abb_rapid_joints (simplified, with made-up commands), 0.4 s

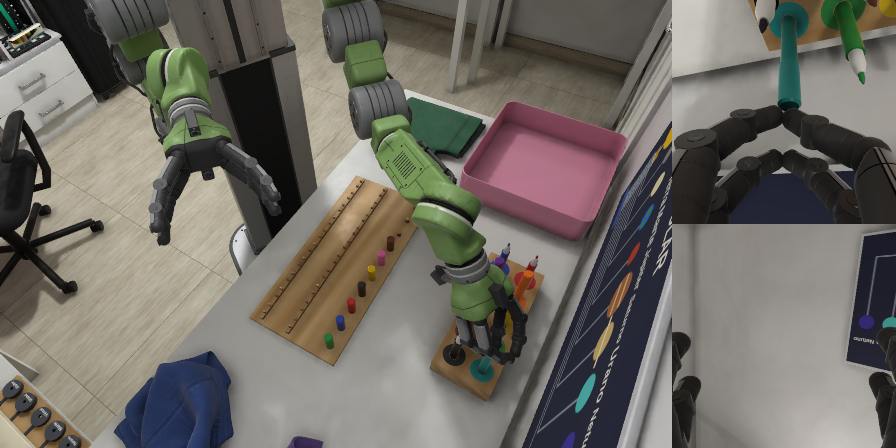R joints -9 -31 58 121 140 84 68, 534 -193 1184, 97 -11 -21, 9 99 -10, 126, tips 18 -74 147, 18 74 147, -18 74 147, -18 -74 147. L joints -11 44 10 53 139 88 89, 790 122 936, 57 14 -81, -25 97 -1, 0, tips 17 6 146, 18 -8 146, -18 -7 146, -18 6 147. Torso joints 688. Base. Camera 942 -183 1634, -57 21 -80, 43 90 -7
T_ROB_R: MoveAbsJ [-8.6,-31.5,58.3,121.3,140.2,84.5,67.8], v10, fine, tool0;
T_ROB_R: g_MoveTo 126.1;
T_ROB_R: Set_thumb [18.4,-73.9,146.7];
T_ROB_R: Set_index [18.4,73.7,146.7];
T_ROB_R: Set_middle [-18.4,73.7,146.7];
T_ROB_R: Set_ring [-18.4,-73.7,146.7];
T_ROB_L: MoveAbsJ [-11.0,44.3,10.0,52.7,139.5,88.1,89.4], v10, fine, tool0;
T_ROB_L: g_MoveTo 0.0;
T_ROB_L: Set_thumb [16.9,5.7,145.5];
T_ROB_L: Set_index [18.4,-8.3,146.0];
T_ROB_L: Set_middle [-18.4,-7.3,146.3];
T_ROB_L: Set_ring [-18.4,6.2,146.5];
Set_torso [687.6];
Set_base [0.0,0.0,0.0];

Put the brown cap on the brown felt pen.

T_ROB_R: MoveAbsJ [-8.8,-31.8,58.5,121.8,140.1,84.6,67.7], v10, fine, tool0;
T_ROB_R: Set_ring [-18.4,-73.6,146.7];
T_ROB_L: MoveAbsJ [-11.8,33.6,16.8,63.9,135.5,97.3,84.5], v150, fine, tool0;
T_ROB_L: g_MoveTo 25.3;
T_ROB_L: Set_thumb [18.6,20.4,146.4];
T_ROB_L: Set_index [18.4,-19.5,145.8];
T_ROB_L: Set_middle [-18.4,-19.5,146.0];
T_ROB_L: Set_ring [-18.4,19.3,146.2];
Set_base [0.0,-0.1,0.0];
